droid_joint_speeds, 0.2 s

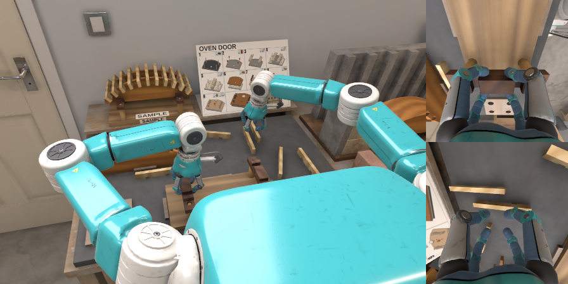R joints 94 29 -86 57 89 -73 -83, 636 -124 903, 25 -2 -97, -64 75 -18, 37, tips 0 -25 123, 25 0 123, 0 25 123, -25 0 123. L joints 76 51 -65 120 -93 98 -52, 381 177 906, 1 9 -100, -71 -70 -8, 39, tips 0 26 122, 27 0 123, 0 -26 121, -25 0 122. Torso joints 391. Base. Camera -180 244 1551, 74 -19 -64, -23 -97 3

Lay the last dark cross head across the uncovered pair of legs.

[0.00, -0.01, 0.00, -0.02, 0.00, 0.00, -0.01, 0.71, 0.000, 0.000, 0.000, 0.000, 0.000, 0.000, 0.000, 0.000, 0.000, 0.000, 0.000, 0.000, -0.01, 0.00, -0.01, -0.01, -0.01, -0.01, -0.01, 0.80, 0.000, 0.111, 0.078, 0.139, 0.000, 0.144, -0.002, -0.131, 0.100, -0.136, -0.005, 0.105, -0.001, 0.000, 0.000, 0.00]
